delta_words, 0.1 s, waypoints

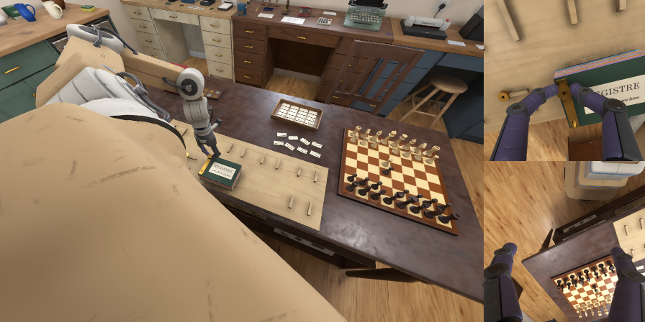R 395 286 -79, 0 100 0, -61 0 79, 126, tips 0 -74 146, 0 74 147. L -132 563 406, 1 100 0, 82 -1 -57, 13, tips 0 15 146, 0 -15 146. Base. Head 52 56. Camera 637, 0 83 56, 100 0 0

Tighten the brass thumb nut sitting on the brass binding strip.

R right 0 tipaway 0 L left 2 down 1 near 3 ccw 1 close 3t500501500i500499500 B500500500 E500500
